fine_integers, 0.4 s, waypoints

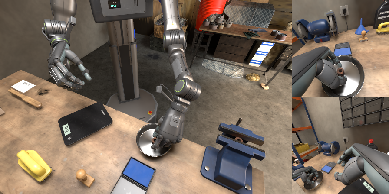R 617 -266 1138, 52 54 -67, 81 -55 19, 30, tips 18 32 148, 25 79 149, 5 80 149, -15 81 145, -33 83 130. L 813 -54 915, -14 -35 -93, -88 47 -4, 22, tips 18 -28 148, 18 -83 149, 8 -53 79, -12 -50 70, -26 -48 64. Camera 1081 -176 1463, -67 21 -71, 31 95 -1
61696,-26588,113757,-23140,-13627,-11592,2999,1779,3183,14757,2487,7925,14927,489,7999,14890,-1475,8064,14470,-3276,8296,13008,81284,-5398,91477,14339,-24248,3330,2183,1843,-2820,14804,1821,-8286,14930,775,-5279,7880,-1162,-4983,6988,-2595,-4761,6373

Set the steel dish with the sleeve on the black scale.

62155,-26111,113235,-22961,-14267,-11662,3021,1790,3147,14764,2484,7947,14932,492,8008,14887,-1478,8056,14473,-3264,8336,13001,81298,-5367,92262,14339,-24248,3330,2302,1752,-2750,14805,1827,-8351,14928,780,-5268,8620,-1153,-4826,7746,-2570,-4733,6918
